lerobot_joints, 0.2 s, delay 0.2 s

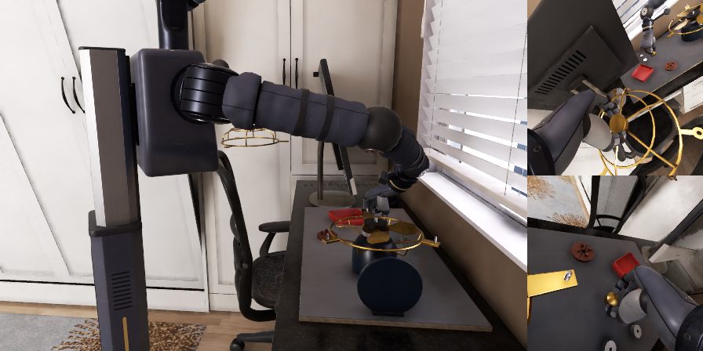R joints 78 27 -103 58 130 -59 -87, 614 -121 56, 0 0 -100, -18 98 0, 11, tips 15 28 124, 15 65 125, 7 45 63, -10 41 57, -22 42 51. L joints 91 99 -72 135 97 -66 9, 404 322 325, 0 0 -100, -87 49 1, 33, tips 15 -24 124, 23 -71 126, 7 -72 125, -10 -43 56, -22 -42 51. Torso joints 712. Base. Camera -117 -932 454, 41 89 -23, 91 -42 -2
{"right_j1.pos": 77.9, "right_j2.pos": 26.9, "right_j3.pos": -102.7, "right_j4.pos": 57.6, "right_j5.pos": 130.3, "right_j6.pos": -59.5, "right_j7.pos": -87.2, "right_grip.pos": 12, "right_thumb_x.pos": 15.1, "right_thumb_y.pos": 28.4, "right_thumb_z.pos": 124.1, "right_index_x.pos": 15.0, "right_index_y.pos": 64.9, "right_index_z.pos": 124.8, "right_middle_x.pos": 6.8, "right_middle_y.pos": 44.8, "right_middle_z.pos": 63.1, "right_ring_x.pos": -10.3, "right_ring_y.pos": 41.4, "right_ring_z.pos": 56.7, "right_little_x.pos": -21.7, "right_little_y.pos": 41.5, "right_little_z.pos": 51.2, "left_j1.pos": 90.8, "left_j2.pos": 98.6, "left_j3.pos": -71.9, "left_j4.pos": 134.8, "left_j5.pos": 97.3, "left_j6.pos": -65.9, "left_j7.pos": 8.6, "left_grip.pos": 34, "left_thumb_x.pos": 15.2, "left_thumb_y.pos": -23.5, "left_thumb_z.pos": 124.3, "left_index_x.pos": 22.8, "left_index_y.pos": -71.3, "left_index_z.pos": 125.6, "left_middle_x.pos": 6.7, "left_middle_y.pos": -71.8, "left_middle_z.pos": 125.3, "left_ring_x.pos": -9.9, "left_ring_y.pos": -43.2, "left_ring_z.pos": 55.9, "left_little_x.pos": -21.8, "left_little_y.pos": -41.7, "left_little_z.pos": 51.1, "t1.pos": 711.7, "forward.pos": 0.0, "left.pos": 0.0, "turn_left.pos": 0.0}

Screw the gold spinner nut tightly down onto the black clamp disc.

{"right_j1.pos": 78.0, "right_j2.pos": 27.2, "right_j3.pos": -102.7, "right_j4.pos": 58.2, "right_j5.pos": 130.1, "right_j6.pos": -59.3, "right_j7.pos": -86.8, "right_grip.pos": 0, "right_thumb_x.pos": 16.1, "right_thumb_y.pos": 39.1, "right_thumb_z.pos": 121.0, "right_index_x.pos": 16.3, "right_index_y.pos": 55.1, "right_index_z.pos": 122.0, "right_middle_x.pos": 6.8, "right_middle_y.pos": 44.9, "right_middle_z.pos": 63.1, "right_ring_x.pos": -10.6, "right_ring_y.pos": 41.6, "right_ring_z.pos": 56.6, "right_little_x.pos": -21.0, "right_little_y.pos": 40.8, "right_little_z.pos": 51.6, "left_j1.pos": 90.8, "left_j2.pos": 98.6, "left_j3.pos": -71.8, "left_j4.pos": 134.8, "left_j5.pos": 97.3, "left_j6.pos": -66.0, "left_j7.pos": 8.7, "left_grip.pos": 19, "left_thumb_x.pos": 17.7, "left_thumb_y.pos": -42.6, "left_thumb_z.pos": 119.3, "left_index_x.pos": 23.7, "left_index_y.pos": -61.7, "left_index_z.pos": 123.5, "left_middle_x.pos": 4.7, "left_middle_y.pos": -61.7, "left_middle_z.pos": 121.2, "left_ring_x.pos": -10.0, "left_ring_y.pos": -43.4, "left_ring_z.pos": 55.7, "left_little_x.pos": -21.4, "left_little_y.pos": -41.7, "left_little_z.pos": 51.1, "t1.pos": 711.8, "forward.pos": 0.0, "left.pos": 0.0, "turn_left.pos": 0.0}
